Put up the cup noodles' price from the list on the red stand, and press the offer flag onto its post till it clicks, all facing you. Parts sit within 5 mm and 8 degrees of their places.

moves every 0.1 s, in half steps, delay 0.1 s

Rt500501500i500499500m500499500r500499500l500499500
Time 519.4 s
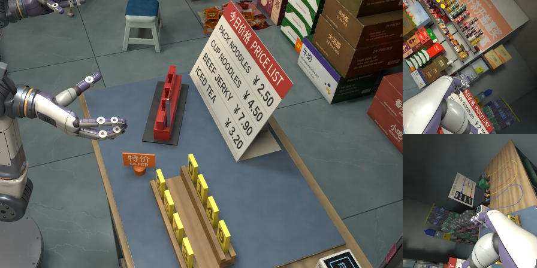C548 R462660418586497551550530418096t515488623i521606624m504606625r487607622l472604602e396737410 L423671526591488459460505409096t515512623i521394624m504394625r487393622l472396602e328745550

R503506508496496501500t500505501i500495501m500495500r500495500l500497502
R507518525489492507500i500493501
R512530542480486511500t500507501i500493501m500495500r500495500
R517538557474482515500i500496500m500495500r500495500l500497501
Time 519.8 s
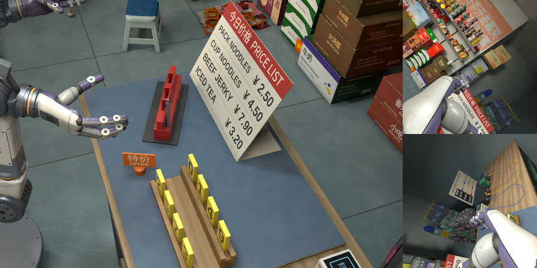C548 R463663421584502554552527419092t515493624i521599625m504602625r488602622l472602604e395737410 L423671526591488459460505409096t515512623i521394624m504394625r487393622l472396602e328745550

R520544563472478514500t500502500i499500500m500499500l500496502
R519546565472478514500t500508501i500496500m500498500e502496484
R519546565470478516500t500501500i500499500m500499500r500499500l500501500e508492483
R519544565470478516500t500507501i500496501m500497500l500499500e514488490
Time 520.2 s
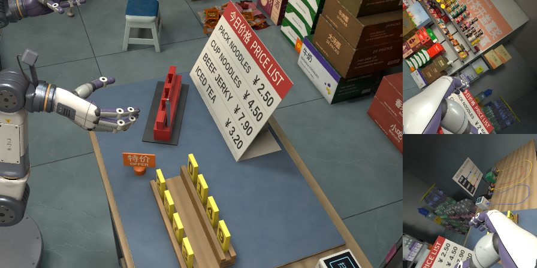C548 R466671433576519563560518422084t515498625i521596626m504599625r488598622l472598606e395737407 L423671526591488459460505409096t515512623i521394624m504394625r487393622l472396602e328745550

R519544567470478516500t500497499i500502500m500498500e517486496
R519546569470478516500m500499500
R521546567470478516500l500502499
R521546567472478516500t500498500
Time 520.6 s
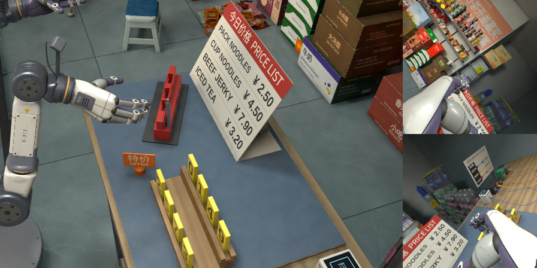C548 R470683448560544567571509430083t515498624i521596626m504596625r488597622l473594607e398735406 L423671526591488459460505409096t515512623i521394624m504394625r487393622l472396602e328745550

R521546567472478516500
R519546569472478516500
R521546569470478516500
R521548569470478516500
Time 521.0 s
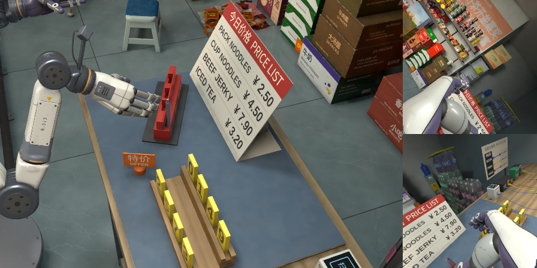C548 R474693462544564564580504440084t515497624i521596626m504596625r488597622l473595607e403731409 L423671526591488459460505409096t515512623i521394624m504394625r487393622l472396602e328745550

R521548569470478516500
R521550569472478516500e529472526
R521550569472478516500
R521550569472478514500
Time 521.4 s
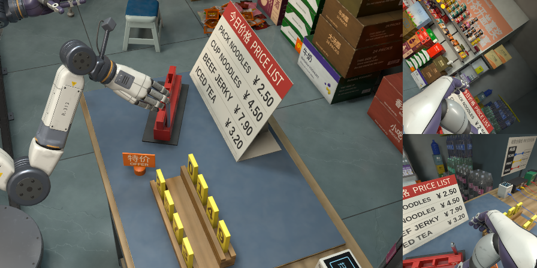C548 R478704476526580554588503453084t515497624i521596626m504596625r488597622l473595607e409726414 L423671526591488460460505409096t515512623i521394624m504394625r487393622l472396602e328745550

R521550571470478514500
R518552573470478516500e524462544
R518552573470478516500e532448535
R521552571472478514500e536438531
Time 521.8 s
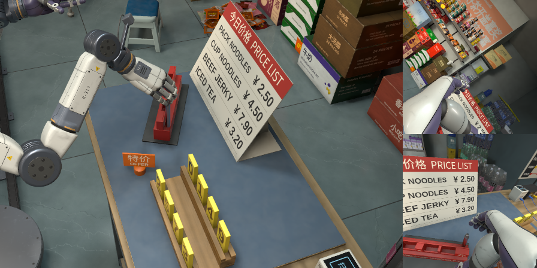C548 R481715490509592538594505467084t515497624i521596626m504596625r488597622l473595607e414719423 L423671526591488459460505409096t515512623i521394624m504394625r487393622l472396602e328745550

R523556570472480514500e531440542
R521558571472480514500e517446565
R518560573472480514500
R519562571474480515500
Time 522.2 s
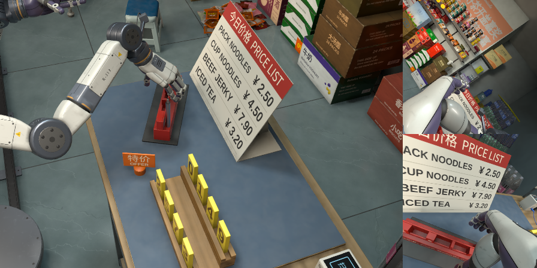C548 R485727504494598518597510479084t515497624i521596626m504596625r488597622l473595607e420707432 L423671526591488460460505409096t515512623i521394624m504394625r487393622l472396602e328745550

R514558558478482513500
R508550542485488508500e494454562
R505534523492494503500e497468534
hold
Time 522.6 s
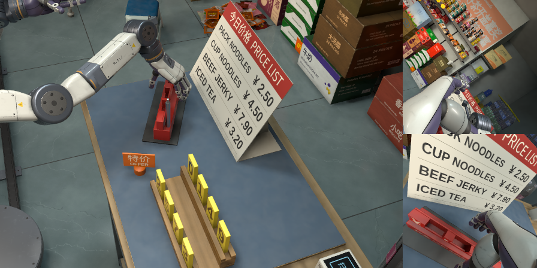C548 R487737513484599503598516488084t515497624i521596626m504596625r488597622l473595607e419696449 L423671526591488460460505409096t515512623i521394624m504394625r487393622l472396602e328745550

R502502500
hold
hold
R500526502500498500500t500505500i500496500m500495500r500495500l500494502e500502498
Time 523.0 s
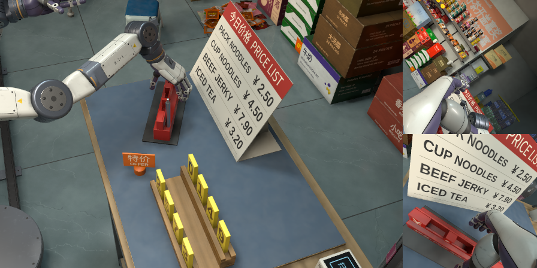C548 R488739514484599502598516488084t515497624i521596626m504596625r488597622l473595607e419695450 L423671526591488459460505409096t515512623i521394624m504394625r487393622l472396602e328745550

R500552502e502502498
R500564500t500505500i500496500m500495500r500495500l499494501e502502498
R502560498500500500500t500504500i500496500m500495500r500495500l499498500e500502502
R502548498t500504500i500496500m500495500r500495500l499501499e497502504
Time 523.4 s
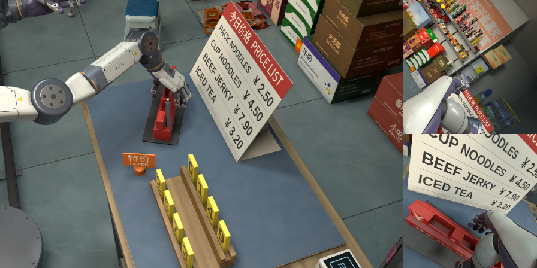C548 R487749514484599502598516489073t515503624i521591626m504591625r488591622l473584611e419695450 L423671526591488459460505409096t515512623i521394624m504394625r487393622l472396602e328745550

R500534500t500504500i500496500m500495500r500495500e497502506
R500516502t500504500i500496500m500495500r500495500l499503498
Rt500504500i500496500m500495500r500495500l499503498
Rt500504500i500496500m500495500r500495500l499507498
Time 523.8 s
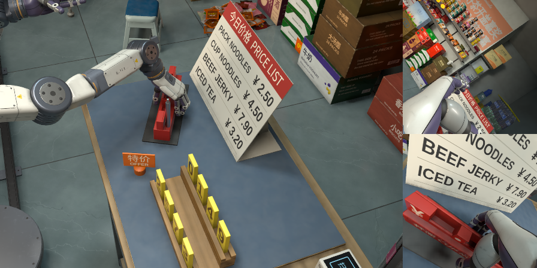C548 R488755514484599502598516489064t515507624i521587626m504585625r488585622l474583611e418695451 L423671526591488459460505409096t515512623i521394624m504394625r487393622l472396602e328745550

Rt500504500i500496500m500495500r500495500l499508498
Rt500504500i500496500m500495500r500495500e503494496
Rt500504500i500495500m500495500r500495500
Rt500504500i500495500m499500500r500495500
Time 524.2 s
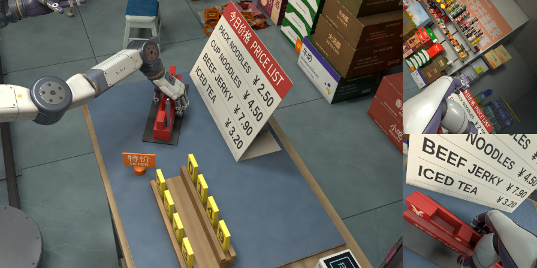C548 R488755514484599502598516489052t515512624i521581626m504579625r488578622l473590609e418695451 L423671526591488459460505409096t515512623i521394624m504394625r487393622l472396602e328745550

Rt500504500i500495500m500501500r500498500e503492496
R498500500t500499500i500494500r500501500
Rt501515498i500491499m500494499r500497499
Rt502533491i500483496m500489497r500495499l500499500e504494499
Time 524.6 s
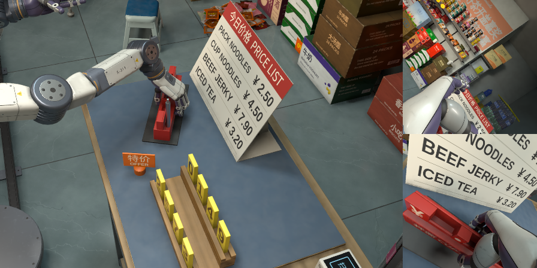C548 R488755514484599502598516489049t515514625i521578626m504579626r488577622l472590609e419693451 L423671526591488459460505409096t515512623i521394624m504394625r487393622l472396602e328745550

Rt504545483i500475493m500486496r500493499l500498501
R500492500t504544484l500498501
R500486500500498500500t504544483i499474493m501485496r500493499l500498501
R500484500500488500500t504544483i499473493l500499500
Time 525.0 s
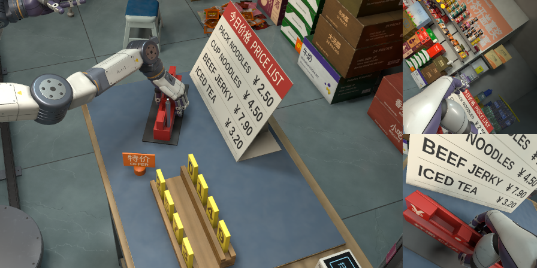C548 R488755514484599501598516490044t516517624i521577625m504577625r487577622l472588610e420693450 L423671526591488459460505409096t515512623i521394624m504394625r487393622l472396602e328745550

R500484502500476500500
R500486502500470500500
R501486504502466500500r501493499l500499500
R501486506502464500500t498544483i500472492
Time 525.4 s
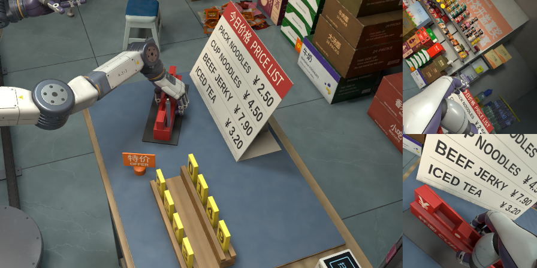C548 R488755514484599499599516502044t521518624i520577626m504576625r487574621l472587610e421694447 L423671526591488459460505409096t515512623i521394624m504394625r487393622l472396602e328745550

R501486508502462500500t495544483l500498500
R499486508502460500500t492544483i501471492r500496500e508492483
R499486508502460500500t489544483e508492485
R499486508502460500500e506492487
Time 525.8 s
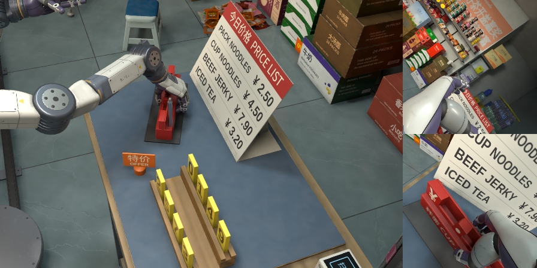C548 R488755514485599494595516528042t527519624i519578626m504574625r488569621l473585610e422694443 L423671526591488459460505409096t515512623i521394624m504394625r487393622l472396602e328745550

R499486506502460500500t485544482m501489497l500499500
R499486504502464500500
R498488502504470501500t485544482r501497499l500499500
R496496499504482503500m501487496r501494498l500499500
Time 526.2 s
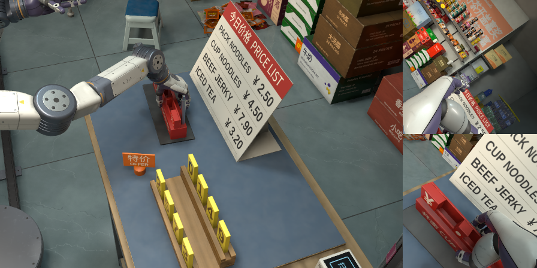C548 R488754515487599491586516548043t522518625i519578626m504575625r487571622l473584610e423693442 L423671526591488459460505409096t515512623i521394624m504394625r487393622l472396602e328745550

R496502499502492502500
R496502499t487544482r501495499l500499500
R496502499
hold
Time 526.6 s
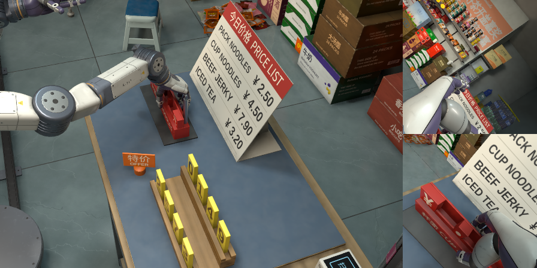C548 R488755515488599491583515553043t521518625i519578626m504575625r488572621l473583610e423694442 L423671526591488459460505409096t515512623i521394624m504394625r487393622l472396602e328745550

hold
Rt493524494i501485497m501493498r500497500
R498500500t501500500i500499500m500499500r500499500
Rt500498500i500502500m500502500r500502500l500502500
R496494499t499496500i500504500m500504500r500504500
R496480499t497489499i501510500m500510500r500512500l500510498
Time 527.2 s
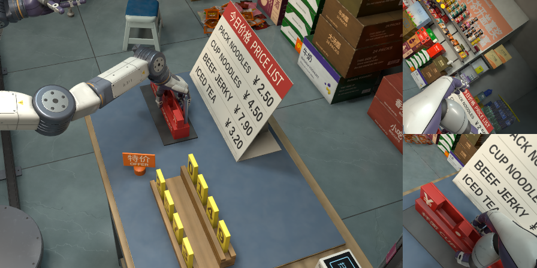C548 R489755515488599491583515553046t522516625i519579626m503576625r488572622l473583610e423694442 L423671526591488459460505409096t515512623i521394624m504394625r487393622l472396602e328745550

R498460498t496479499i501523499m500523499r500518501l499518494
R502438498t496479499i502522498m500522499r500521500l499517493
R500424498t496488500i501509499m501512500r500516499l500509496
R500424500i501497500l500501500
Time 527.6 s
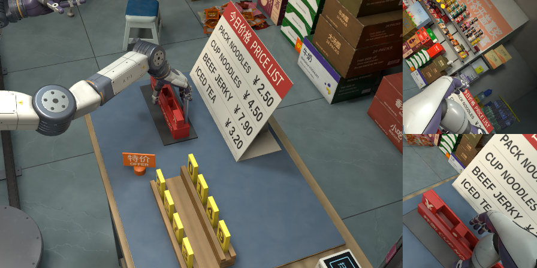C548 R488747515487599491582515554089t518497624i520603625m503598625r488592623l472601604e424691440 L423671526591488459460505409096t515512623i521394624m504394625r487393622l472396602e328745550

R500432500m500499500l500499501
R500448500t499501500
R500466500
R500484500
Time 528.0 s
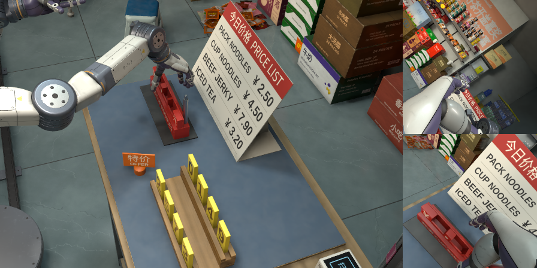C548 R488733515487599491582516554091t516493624i521597627m504601625r488601621l472600604e426686438 L423671526591488459460505409096t515512623i521394624m504394625r487393622l472396602e328745550

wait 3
R500500500
Rt500499500i501506498m501501500r500492501l500498501
Rt500497499i502508498m501503500r500470495l502479506
Rt500496499i503509497m502505500r502444470l506452496
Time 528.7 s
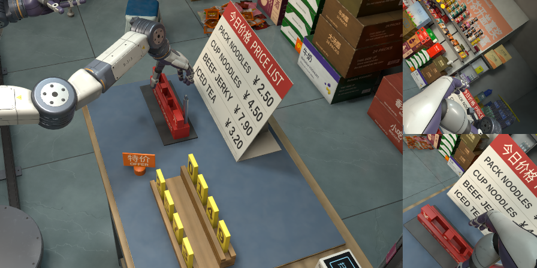C548 R488731515487599491582516554091t515493624i521597627m504601625r488598622l472600605e426685438 L423671526591488459460505409096t515512623i521394624m504394625r487393622l472396602e328745550

Rt500496499m502505500r502453451l507443469
Rr502476457l504465452
Rr501496479l502490465
Rl500500486
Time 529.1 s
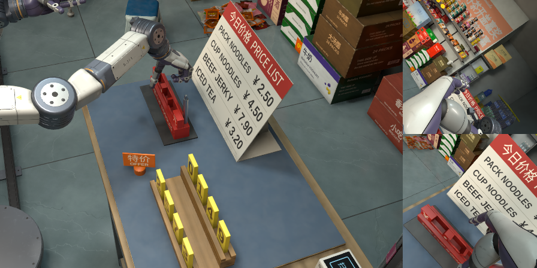C548 R488731515487599491582516554096t515488623i524601626m506606625r490540575l479537576e426685438 L423671526591488459460505409096t515512623i521394624m504394625r487393622l472396602e328745550

Rr500500498l500501496
R503490490t500511501i500491499m500488500r500500496l500501497
R507470475502500498500e511488465
R515458448507502495500t500514500i500491499m500488500e519490432
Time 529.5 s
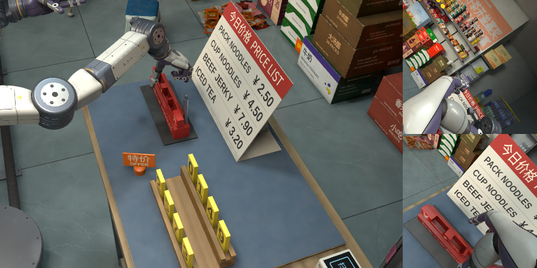C548 R488731514487599491582516555095t515491624i524599626m506603625r490540568l478539561e426684438 L423671526591488459460505409096t515512623i521394624m504394625r487393622l472396602e328745550

R525462419511504493500t500512500i500489500m500488500e517502401
R530472397515506492500t500514500i500487500m500488500e514512385
R533480387515506492500t500514500i500488500m500488500
R533488387515506492500t500512500i500488500m500488500
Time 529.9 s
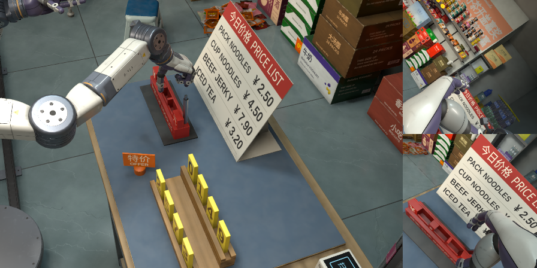C548 R492724503491600497584510554065t515506624i523586625m506588625r490540566l479539560e430684420 L422671526591488459460505409096t515512623i521394624m504394625r487393622l472396602e328745550

R533492391515504492500t500509500i500495500m500489500
R531496389515506492500t500502500i500495500m500495500
R537506378513508492500t500502500i499498500m500497500
R536502384515506490500t500502500i500498500m500498500l500500499e472510407
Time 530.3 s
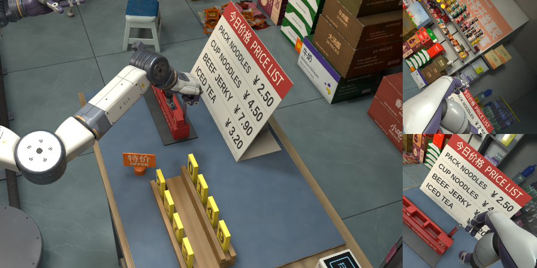C548 R499721478498600509586497550037t515521624i524574625m506573625r490540566l479539560e427688398 L422671527591488459460505409096t515512623i521394624m504394625r487393622l472396602e328745550

R533502389515504490500t501512498i499494499m500494499r500500498l500500498e471504415
R531502391514506490500t500503500i500497500m500498500r500500499l501500500
R531506389513506490500t500498500i500501500m500501500r500500501
R533506389515506490500i500502501r500500501l500500501
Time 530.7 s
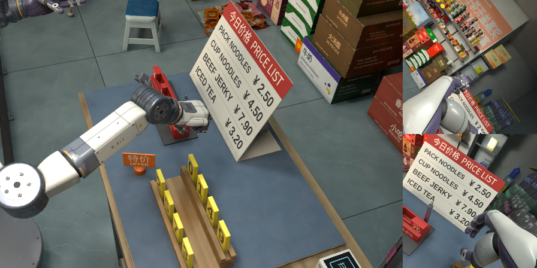C548 R506721455506598519588485546026t516528623i523569625m506568625r490540565l479539559e421690380 L423671526591488459460505409096t515512623i521394624m504394625r487393622l472396602e328745550

R536508386515506490500i500501500m500502500
R533510389514506490500
R533512387514506490500
R531512393514506490500
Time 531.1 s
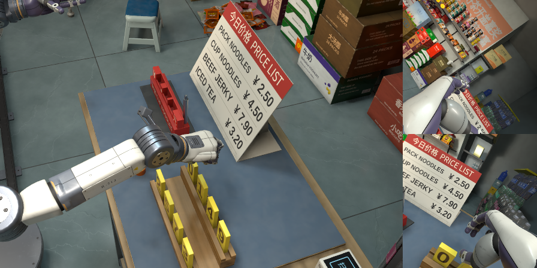C548 R512722435513595528588476541033t515523624i523571626m506571625r490540566l478539560e414692368 L423671526591488459460505409096t515512623i521394624m504394625r487393622l472396602e328745550

R530514395514506490500
R526516411511504491500e486508486
R521516432507504493500
R513512461505502495500
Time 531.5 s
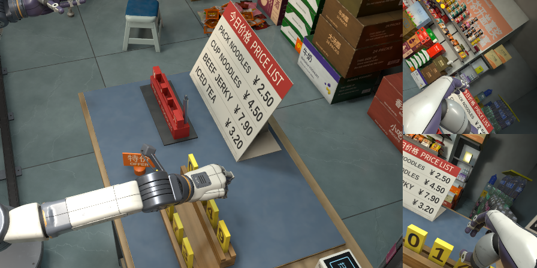C548 R519725414521591536587466535033t515523624i524571625m506571625r490540566l478539560e409694363 L423671526591488459460505409096t515512623i521394624m504394625r487393622l472396602e328745550

R504506484
hold
hold
hold
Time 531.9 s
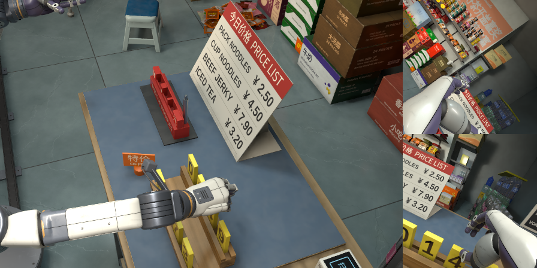C548 R521727407524589538587462533033t515523624i524571625m506571625r490540566l478539560e409695363 L423671526591488459460505409096t515512623i521394624m504394625r487393622l472396602e328745550

R496518501500500502500t500504500i500495500m500496500
R492534501
R494544501t500504500i500495500m500495500
R498540500t500503500i500495500m500495500
